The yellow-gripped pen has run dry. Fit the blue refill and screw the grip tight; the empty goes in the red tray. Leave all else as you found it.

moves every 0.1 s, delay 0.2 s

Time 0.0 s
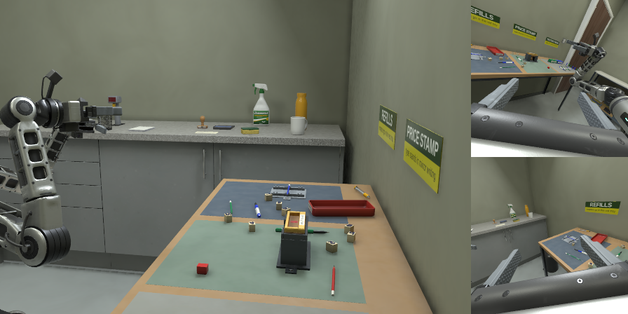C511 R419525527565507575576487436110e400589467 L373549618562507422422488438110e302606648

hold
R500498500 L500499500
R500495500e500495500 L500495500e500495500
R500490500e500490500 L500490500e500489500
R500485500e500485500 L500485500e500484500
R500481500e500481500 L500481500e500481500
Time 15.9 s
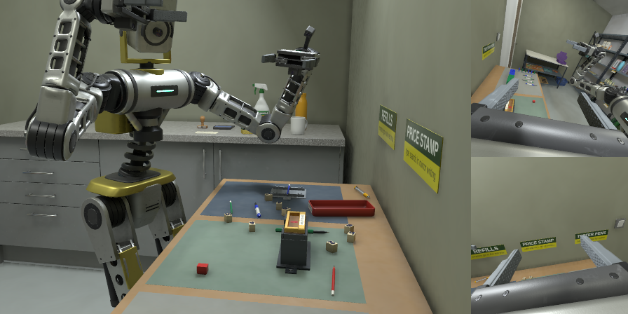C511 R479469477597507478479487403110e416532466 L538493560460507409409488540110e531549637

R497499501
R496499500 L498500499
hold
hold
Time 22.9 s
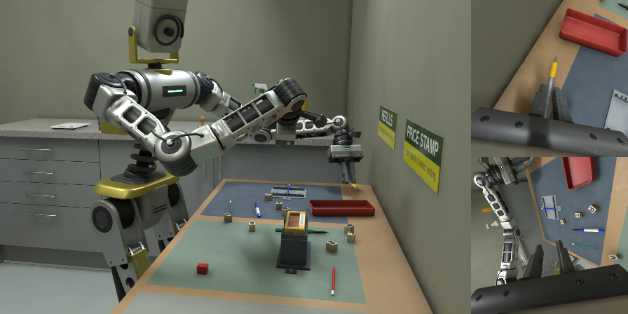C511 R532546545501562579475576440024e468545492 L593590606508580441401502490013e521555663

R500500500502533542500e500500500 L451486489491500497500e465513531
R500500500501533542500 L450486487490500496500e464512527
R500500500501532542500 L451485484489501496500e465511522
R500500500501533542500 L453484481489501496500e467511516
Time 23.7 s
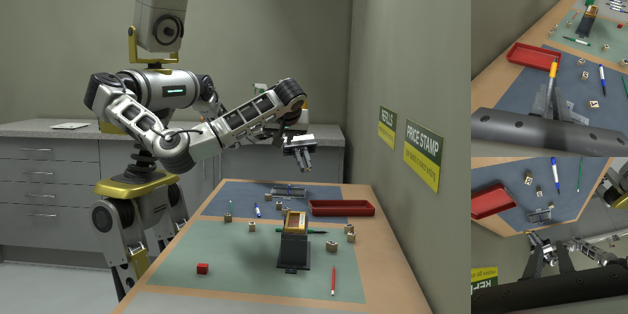C511 R532546545501562579404480517024e468543490 L553576591516558420401511489013e493565681

R500500500501519525500 L466480465486500495500
L470480462486500495500e483522479
R500500500 L477481462487501495500e488521475
R500500500500500500500 L483482466489501495500e493518475
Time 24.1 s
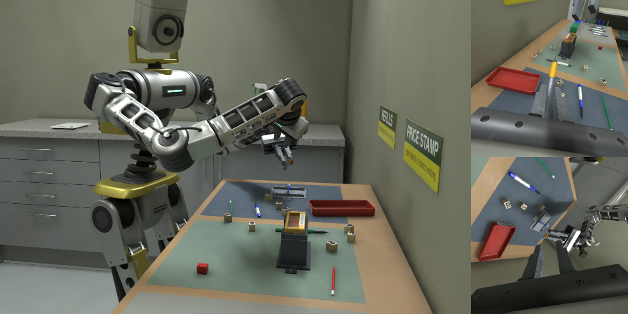C511 R532546545500561579427447542024e467542489 L538567576519540410402517486013e483573676

L489488475493500497500
L493493485495500498500
L497497493
hold
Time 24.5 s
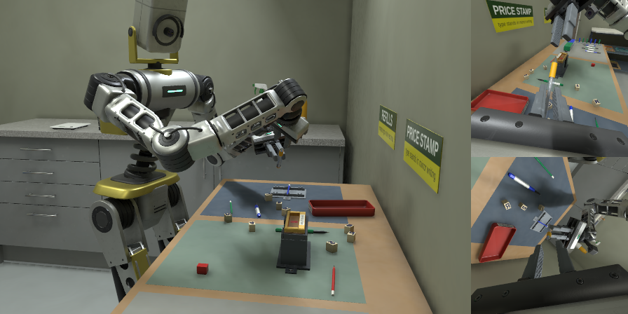C511 R533546545500561579427447542024e467542489 L533561565521527406403520484013e481579667

hold
hold
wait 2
R500502503
R500505506
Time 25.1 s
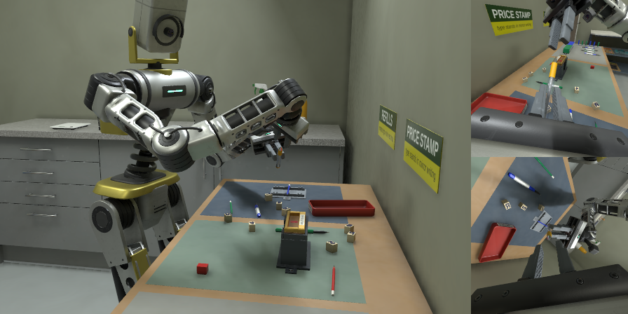C511 R532546545500561579427447542024e467542489 L532561564521527406403520484013e481579667

R500510512
R500513516
R500515519
R500515519
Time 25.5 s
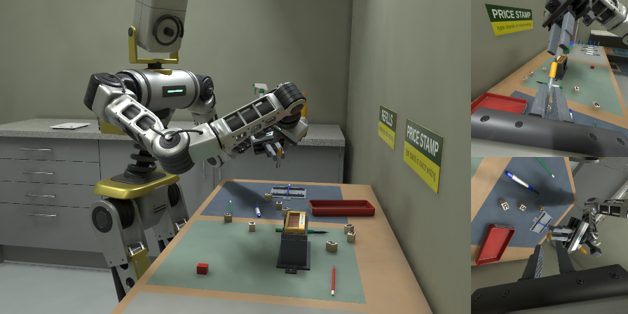C511 R532550550500561579427447542024e467544491 L532561564521527406403520485013e481579667

R500513516
R501510513
R501507509
R500505505
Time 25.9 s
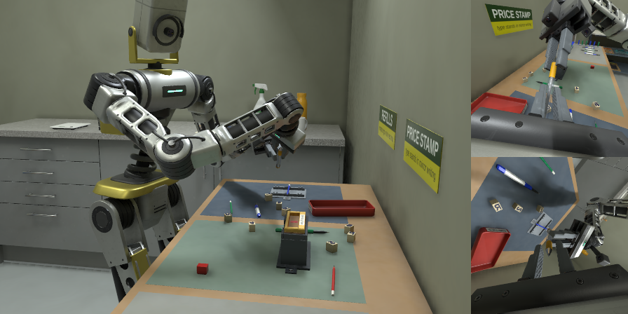C511 R532556557500561579426447542024e468547493 L532561564521527406403521485013e481579667

R500502502
hold
R500500500500500500476
hold
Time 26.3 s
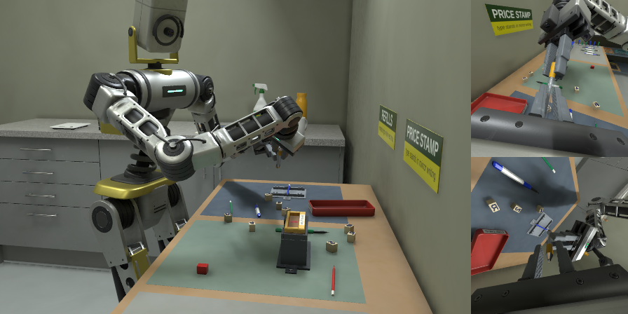C511 R532557558500561579427447542024e468548494 L532561564521527406403520485013e481579667

hold
hold
R500500500500498497500
R500500500499487482500
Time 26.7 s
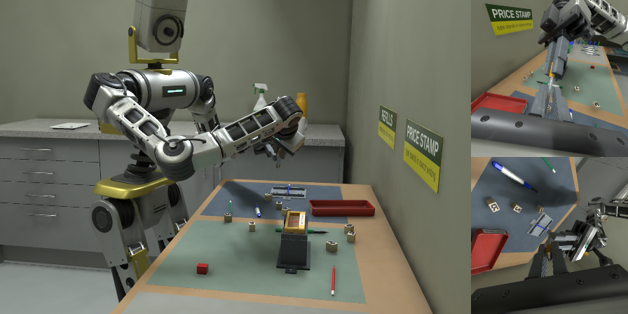C511 R532557558501562579427447542011e468548494 L532561564521527406403520484013e481579667

R500499500499474466500
R500499500499468459500e501504505
R500500500499466458500
R500500500498466457500
